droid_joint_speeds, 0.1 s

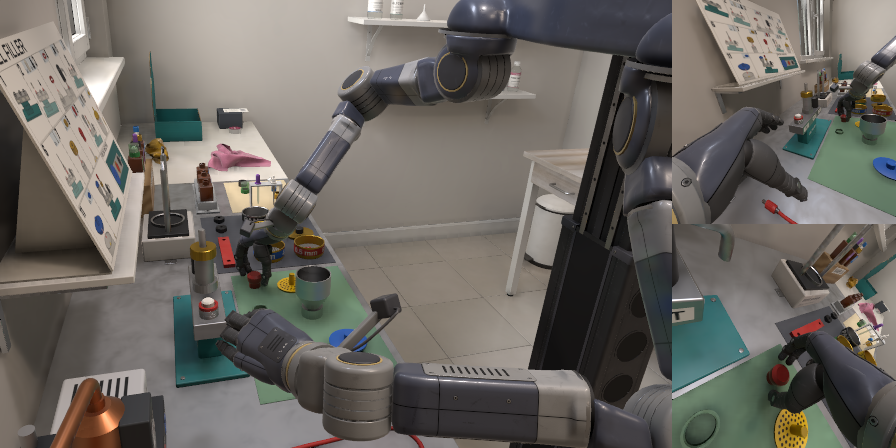R joints 68 70 -130 88 24 -63 119, 431 -418 29, 0 0 -100, 51 -86 0, 49, tips 15 15 124, 24 78 125, 6 79 125, -10 40 66, -21 39 60. L joints 60 38 -84 83 105 -52 -44, 471 45 175, -13 -66 -74, -67 61 -42, 96, tips 15 12 123, 21 -106 124, 4 -106 125, -13 -107 122, -28 -104 102. Torso joints 648. Base. Camera 582 624 619, -28 -87 -40, -96 29 5

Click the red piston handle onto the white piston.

[0.00, 0.00, 0.00, 0.00, 0.00, 0.00, 0.00, 0.59, 0.000, 0.000, 0.000, 0.000, 0.000, 0.000, 0.000, 0.000, 0.000, 0.000, 0.000, 0.000, 0.000, 0.000, 0.000, 0.00, 0.00, 0.00, 0.00, 0.00, 0.00, 0.00, 0.00, 0.000, 0.000, 0.000, 0.000, 0.000, 0.000, 0.000, 0.000, 0.000, 0.000, 0.000, 0.000, 0.000, 0.000, 0.000, 0.000, 0.000, 0.000, 0.00]
